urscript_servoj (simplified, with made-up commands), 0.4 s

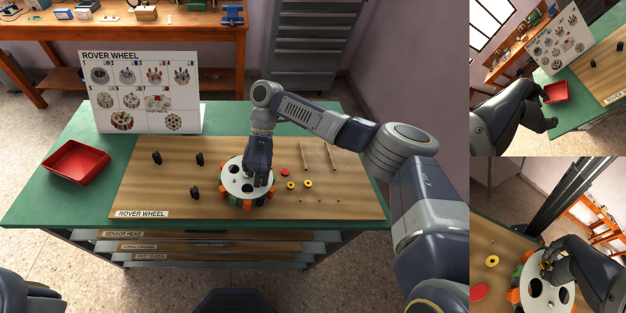R joints 14 75 -86 57 106 -107 -124, 451 -74 98, 0 0 -100, -99 17 0, 19, tips 14 29 124, 24 63 125, 6 63 125, -10 43 56, -22 42 51. L joints 94 69 -41 99 77 -102 -10, 358 501 302, 0 0 -100, -100 0 0, 25, tips 15 -19 125, 15 -75 126, 6 -44 75, -10 -40 66, -21 -39 59. Torso joints 603. Base. Head 0 52. Camera 111 3 637, 61 0 -79, 0 -100 0
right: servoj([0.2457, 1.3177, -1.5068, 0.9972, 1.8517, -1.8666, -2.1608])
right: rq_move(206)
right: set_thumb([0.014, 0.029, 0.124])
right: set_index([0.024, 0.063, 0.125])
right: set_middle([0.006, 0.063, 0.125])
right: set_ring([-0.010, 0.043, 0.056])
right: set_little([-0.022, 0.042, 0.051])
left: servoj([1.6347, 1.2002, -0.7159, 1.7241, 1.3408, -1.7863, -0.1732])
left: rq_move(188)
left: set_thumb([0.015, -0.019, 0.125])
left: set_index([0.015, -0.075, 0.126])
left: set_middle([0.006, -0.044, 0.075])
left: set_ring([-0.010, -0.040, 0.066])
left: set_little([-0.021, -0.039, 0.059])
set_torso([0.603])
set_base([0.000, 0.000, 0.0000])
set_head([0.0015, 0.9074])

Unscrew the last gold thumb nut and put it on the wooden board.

right: servoj([0.4696, 1.2430, -1.4616, 1.2003, 1.8696, -1.6048, -1.6522])
right: rq_move(182)
right: set_thumb([0.013, 0.025, 0.124])
right: set_index([0.024, 0.067, 0.125])
right: set_middle([0.006, 0.068, 0.125])
right: set_little([-0.021, 0.041, 0.051])
left: servoj([1.6343, 1.1986, -0.7169, 1.7252, 1.3398, -1.7854, -0.1728])
set_base([0.000, 0.000, 0.0003])
set_head([0.0028, 0.9068])
